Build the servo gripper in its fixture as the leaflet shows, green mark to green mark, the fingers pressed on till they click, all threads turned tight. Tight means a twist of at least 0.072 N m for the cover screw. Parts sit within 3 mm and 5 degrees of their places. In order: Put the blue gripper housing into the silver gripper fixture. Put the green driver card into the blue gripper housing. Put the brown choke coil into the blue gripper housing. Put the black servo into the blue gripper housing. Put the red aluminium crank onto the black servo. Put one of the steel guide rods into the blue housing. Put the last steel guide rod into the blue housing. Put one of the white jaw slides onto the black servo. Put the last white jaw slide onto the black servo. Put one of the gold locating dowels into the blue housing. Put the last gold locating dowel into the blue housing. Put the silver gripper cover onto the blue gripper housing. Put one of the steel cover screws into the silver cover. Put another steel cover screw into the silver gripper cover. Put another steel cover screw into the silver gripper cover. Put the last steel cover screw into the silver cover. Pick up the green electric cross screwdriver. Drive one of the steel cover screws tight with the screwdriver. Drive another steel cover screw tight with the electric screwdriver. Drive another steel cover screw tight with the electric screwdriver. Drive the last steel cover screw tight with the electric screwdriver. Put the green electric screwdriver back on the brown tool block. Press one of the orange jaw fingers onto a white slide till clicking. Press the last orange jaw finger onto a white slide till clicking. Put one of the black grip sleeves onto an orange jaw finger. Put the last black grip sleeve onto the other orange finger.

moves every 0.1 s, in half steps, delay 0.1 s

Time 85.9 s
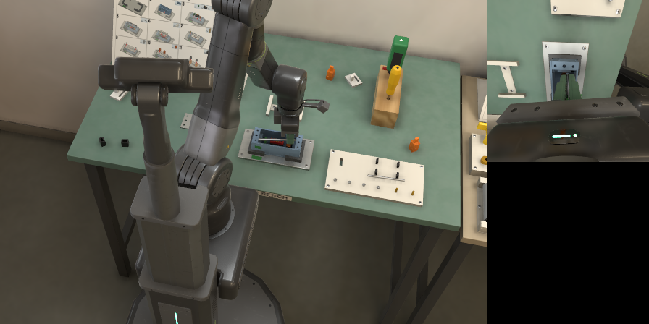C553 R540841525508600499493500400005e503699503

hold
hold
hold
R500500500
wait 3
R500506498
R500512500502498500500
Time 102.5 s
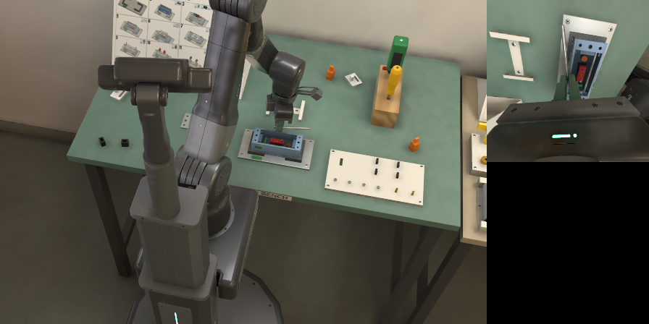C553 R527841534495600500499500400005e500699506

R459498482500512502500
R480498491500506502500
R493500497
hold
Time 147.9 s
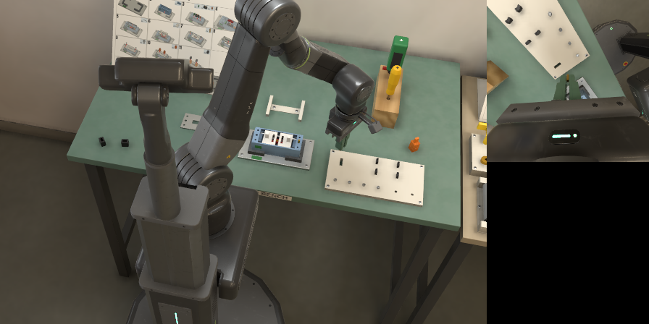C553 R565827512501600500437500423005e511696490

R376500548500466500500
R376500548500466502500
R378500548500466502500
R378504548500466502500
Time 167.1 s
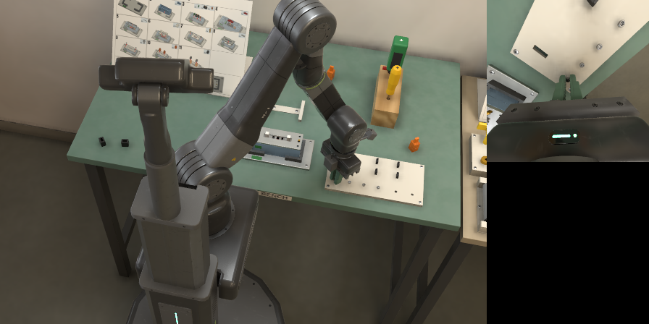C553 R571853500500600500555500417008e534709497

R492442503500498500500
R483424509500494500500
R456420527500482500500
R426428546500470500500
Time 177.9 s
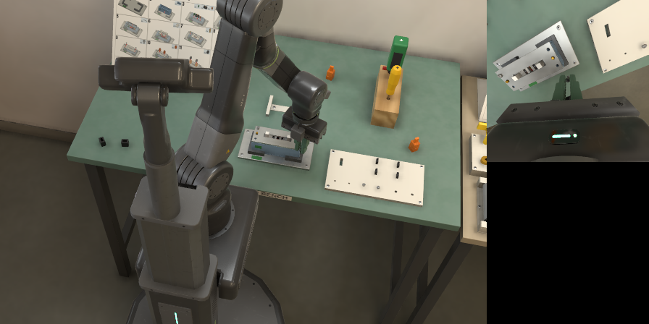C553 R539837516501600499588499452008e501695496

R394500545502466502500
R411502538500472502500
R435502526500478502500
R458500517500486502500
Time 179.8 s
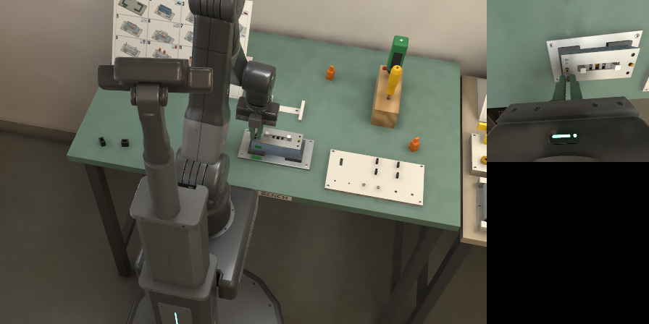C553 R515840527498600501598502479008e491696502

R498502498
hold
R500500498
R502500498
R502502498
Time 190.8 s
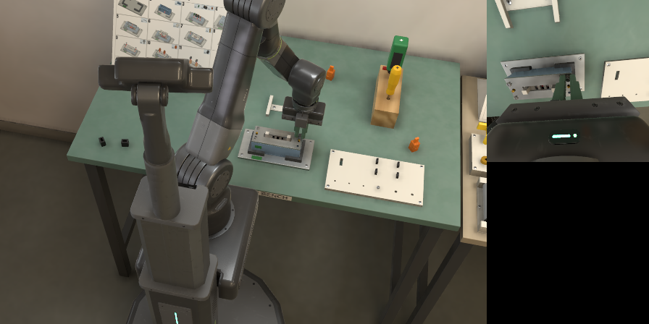C553 R547841530500600501598500479008e510701506

hold
hold
hold
R498494500
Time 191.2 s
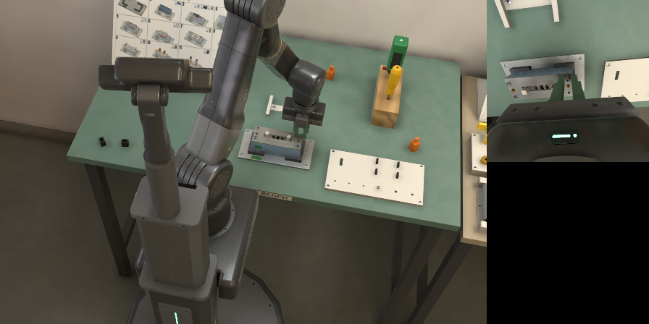C553 R547842530500600501598500479014e510701506

R498486498
R498482498
R498482498
R498486500
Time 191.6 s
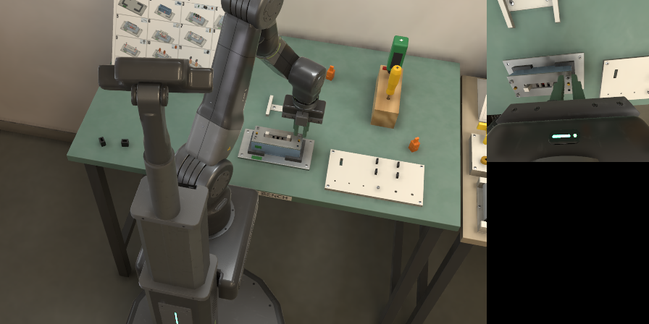C553 R547839530500600501598500479014e508700503

hold
hold
hold
R507486493500502500509
R520474485500506500500
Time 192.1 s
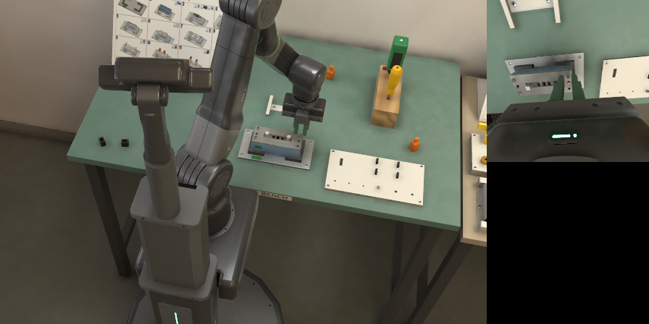C553 R547838530500600501598500479014e507699502

R546474469500512500500
R569484453500520500500
R588490442500524500500
R595496436498526498500
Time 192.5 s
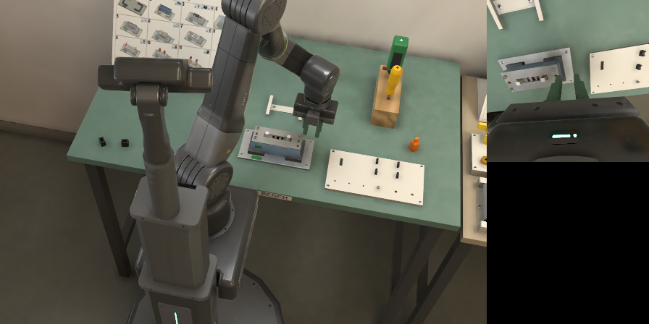C553 R558833522500600501595501468023e513699496

R597498434498526498500
R595500436498526498500
R595500436500526500500
R595504436500526500500
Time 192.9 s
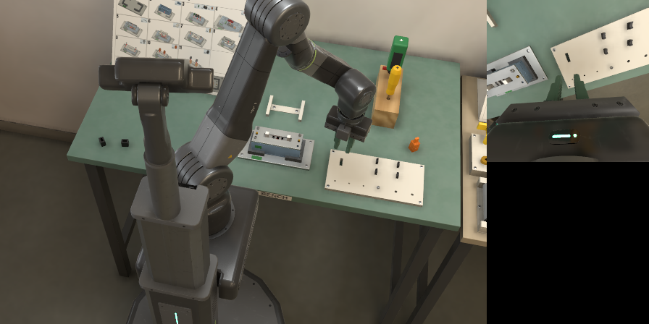C553 R579833508500600501587500451023e525702491

R591518437498526498500
R582534445498524498500
R557550463498516498500
R531558479500508498500
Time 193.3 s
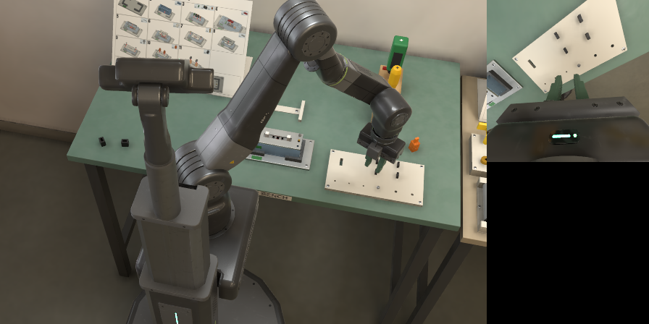C553 R598838496500600500577500436023e540710489

R511550492500504498500
R501534496
R498516498
hold
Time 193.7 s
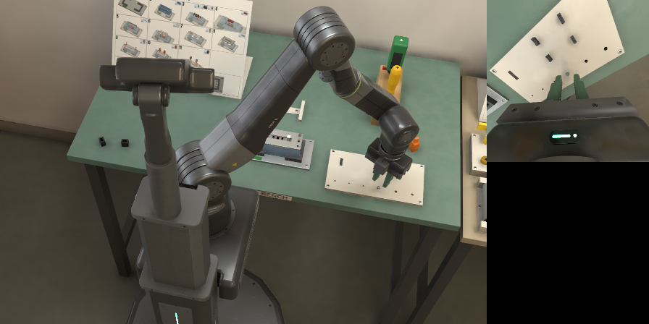C553 R601847494500600500575500434023e545714490

hold
hold
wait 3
R496512501
R496526501
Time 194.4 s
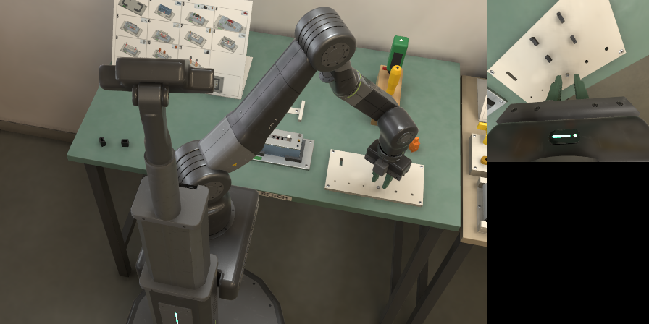C553 R600848494501600500575500434023e546715490

R496528501
R498522500
R498512500
hold
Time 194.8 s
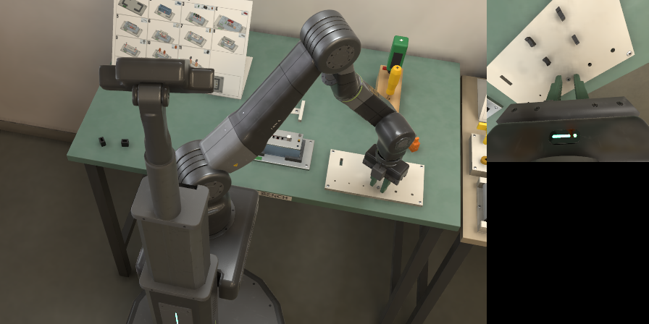C553 R600854494501600500575500434023e549718492

hold
hold
R498498498500500500477
hold
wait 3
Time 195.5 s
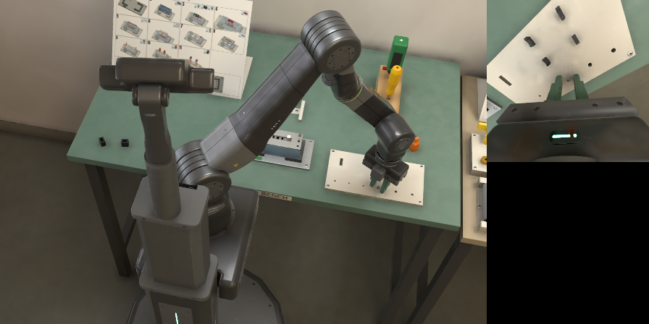C553 R600854494500600500575500434009e549718491

hold
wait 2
R498490500
R498476500
R483464507500496500500
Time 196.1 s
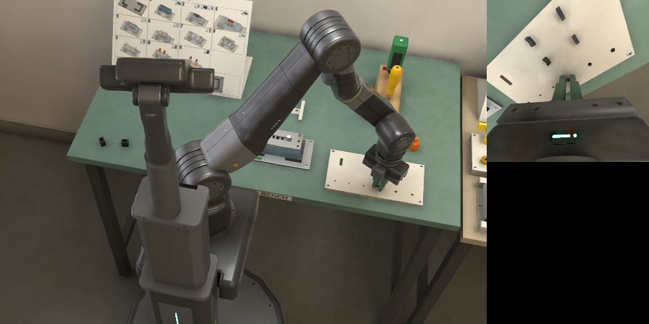C553 R600851494500600500575500434008e547716491

R456458519500488500500
R426462534500480500500
R402470546500476500500
R389478552500472500500
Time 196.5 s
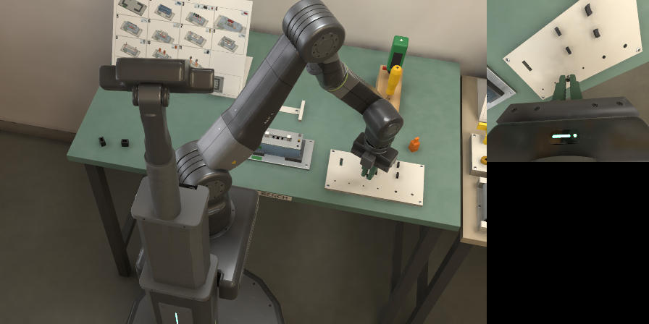C553 R586844501501600500583499444008e535708493

R385480553500470500500
R385480553500470502500
R385480553500470502500
R392482549500472502500
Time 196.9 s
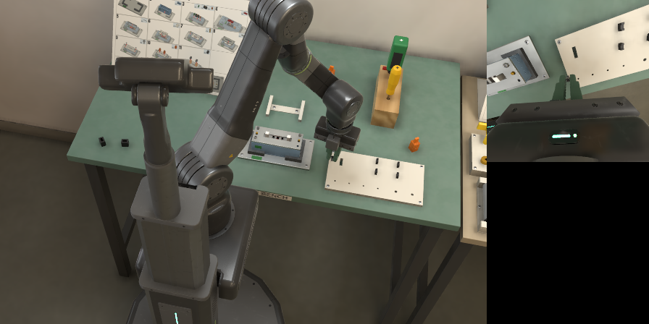C553 R562840513501600499593499464008e518701497

R406486543502476500500
R426490534502482500500
R451492524500486502500
R472494515500492502500
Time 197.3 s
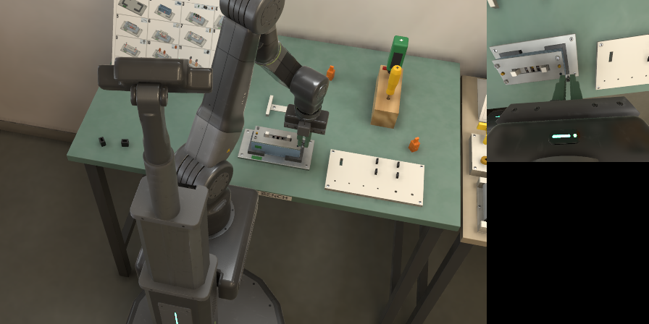C553 R546837520501600500598499478008e507698498

hold
hold
hold
hold
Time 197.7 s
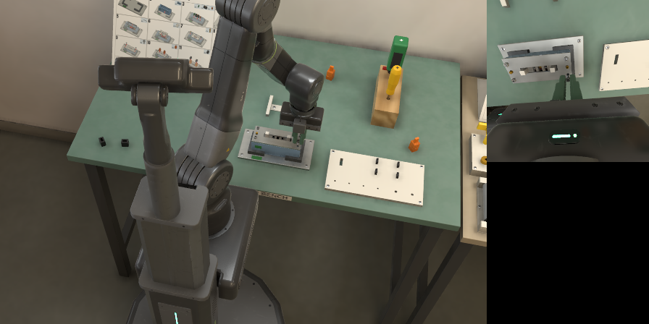C553 R545837521501600500598499479008e506697498

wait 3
R498506500500498502500
R498510500503498506500
R498512500
R500508500
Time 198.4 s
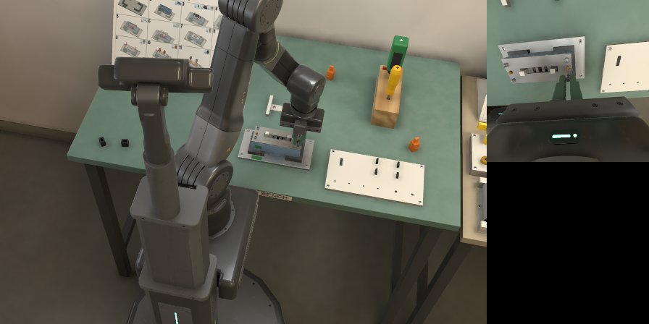C553 R545839521498600501598502480008e508698499

R500506500
R500506500
hold
R498502500
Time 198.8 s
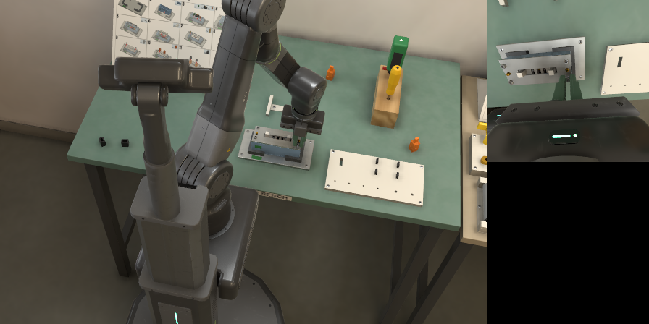C553 R545840521498600501598502480008e509699501

R496500499
R498500498
R500500498
R500502498
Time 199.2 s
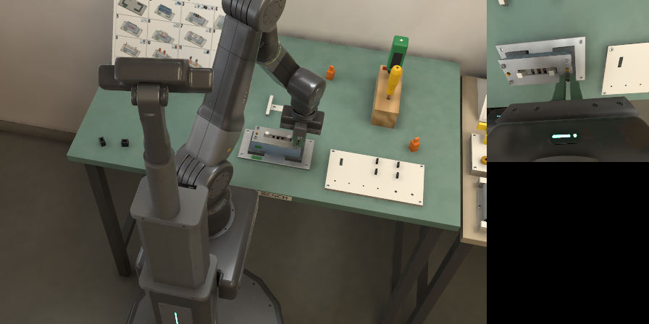C553 R545841521498600501598502480008e509699501

hold
R498502500
R498502500
R498504500
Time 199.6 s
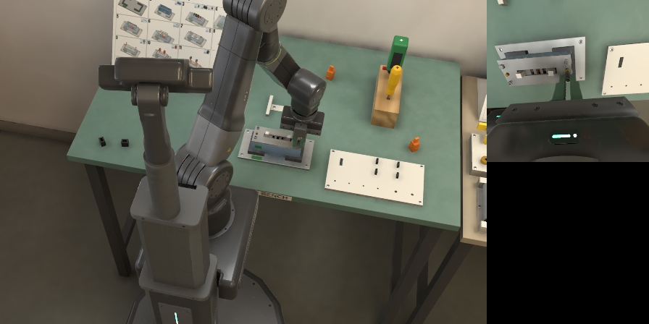C553 R545841521498600501598502480008e510699501

hold
hold
R500500498500500500510
R500500498500500500506
hold
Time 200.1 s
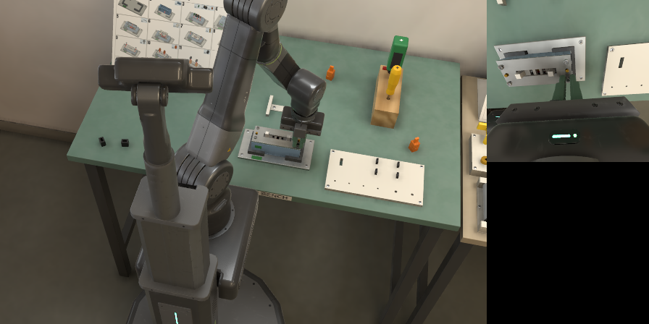C553 R545842521498600501598502480008e510700502

hold
R498500500
R498500500
R498498500
R500490498
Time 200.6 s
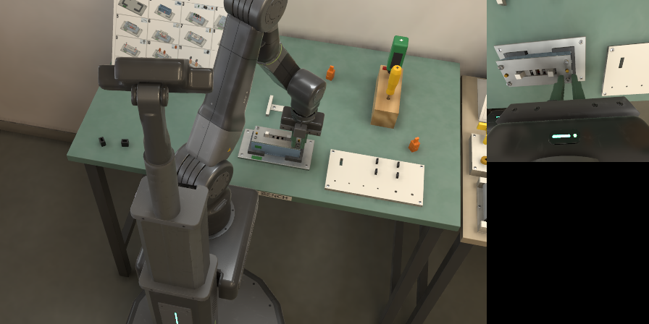C553 R545842521498600501598502480014e510700502

R498482498
R498480498
R498484500
hold
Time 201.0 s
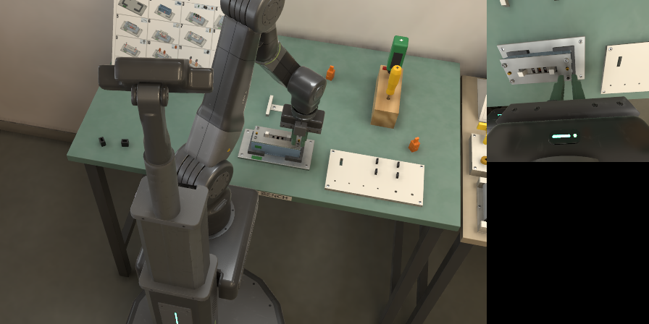C553 R545839521498600501598502480014e508698499

R500496500
hold
hold
hold
R498478498500500500540
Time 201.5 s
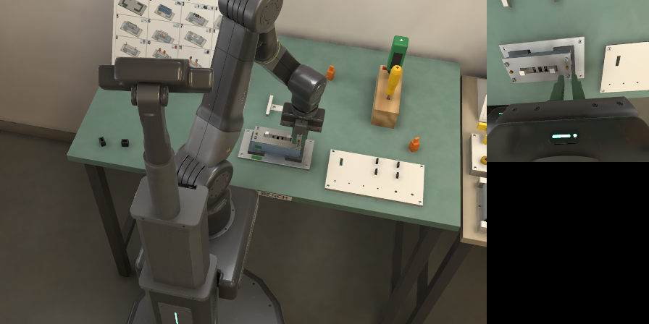C553 R545838521498600501598502480014e507698498

R498452498500500500540
R498420498500500500540
R500394500500500500540
R503378504500500500521
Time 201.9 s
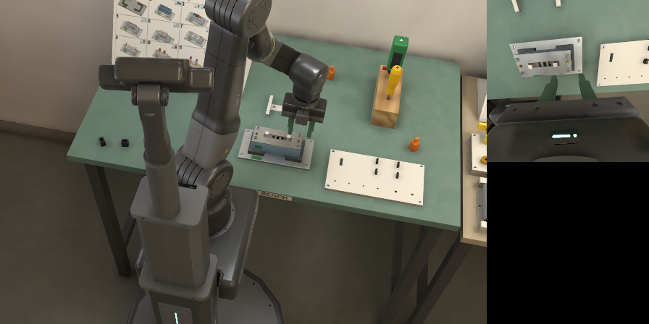C553 R545822521498600501598502480060e497692486

R512378512
R538396537
R566422558
R587458575498502500500
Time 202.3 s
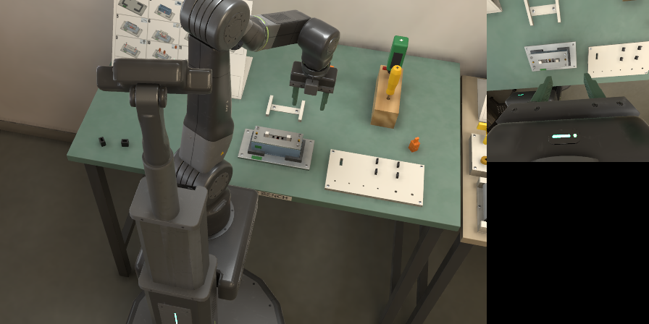C553 R552800528498600502598502480062e493690479

R596486584
R599500588
R599500588500500498500
R599500586
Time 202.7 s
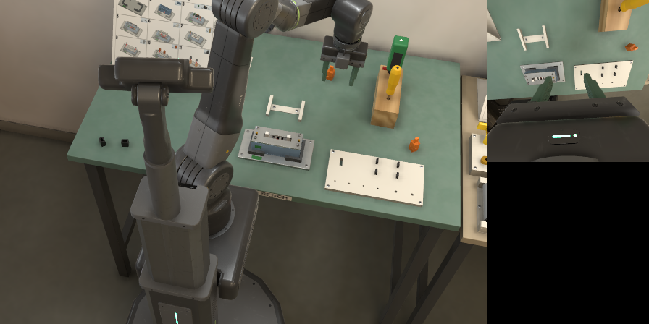C553 R574798546498600500598502479062e508697496

R596500584500502498500
R596500584
R597500586
R597500586502500498500
